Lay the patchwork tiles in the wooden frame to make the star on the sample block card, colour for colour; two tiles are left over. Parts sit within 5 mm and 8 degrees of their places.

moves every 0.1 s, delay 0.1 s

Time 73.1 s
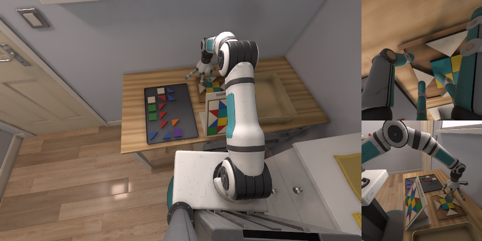C562 R538689432501600500537500407059t500463647i611464631m522530646r478530647l389464631e541575343

R441496472499473500500i502499498
R440498472499474500500i501500499
R440499473500474501500
R441500473500473501500
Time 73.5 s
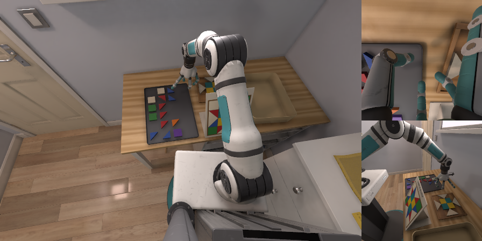C562 R509688420501600500574500433059t500463647i613463629m522530646r478530646l388464630e529568337

R441500473500473500500
R440501473500473500500
R440503473499474501500
R441504473499474501500
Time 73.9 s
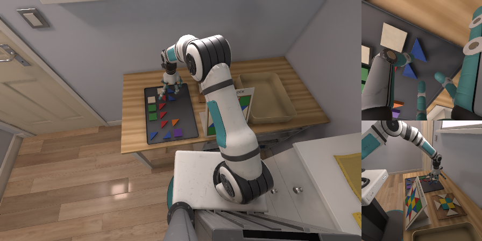C562 R483689409501600501595499468059t500463647i613464629m522530646r478530646l388464630e517567332

R445504475500475501500
R450504477500478501500
R462507482500483500500
R476508488500489500500
